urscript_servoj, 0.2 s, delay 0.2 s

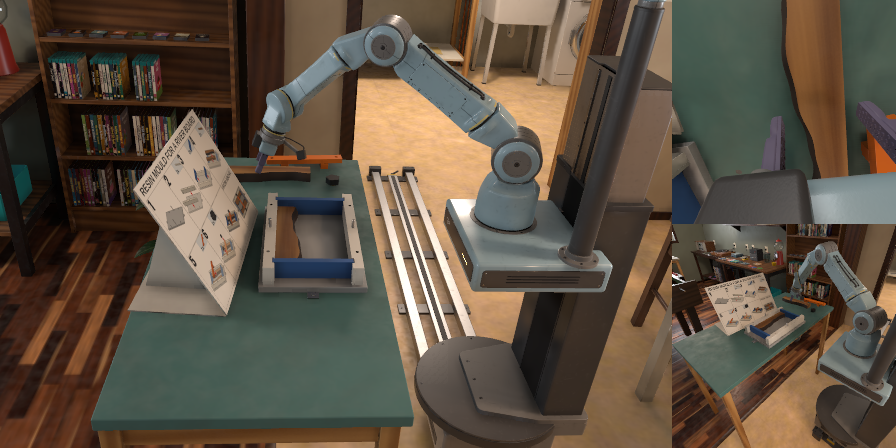R joints 16 49 -7 85 18 34 -51, 684 -202 849, 35 2 -94, 2 -100 -1, 72. Torso joints 477. Base. Camera 598 1338 1555, -7 -87 -49, -100 6 5
servoj([0.2819, 0.8614, -0.1195, 1.4774, 0.3193, 0.5953, -0.8941])
rq_move(1)
set_torso([0.477])
set_base([0.000, 0.000, 0.0000])

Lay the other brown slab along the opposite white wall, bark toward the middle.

servoj([0.2819, 0.8774, -0.1205, 1.4721, 0.3258, 0.5810, -0.8866])
